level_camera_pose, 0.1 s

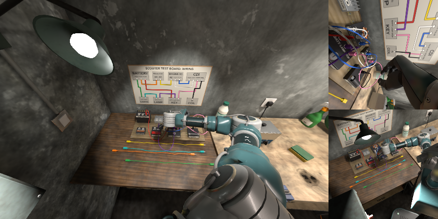R 160 551 506, 74 67 5, -1 -6 100, 3, tips 14 33 124, 15 61 126, 6 42 72, -10 40 65, -21 39 59. Base. Camera 717, 0 66 75, 100 0 0
R540638377574567505499494600003t500500500i500500500m500500500r500500500l500500500 B500500500

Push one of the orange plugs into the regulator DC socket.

R541640363574568502501496600004r500500501l500500501
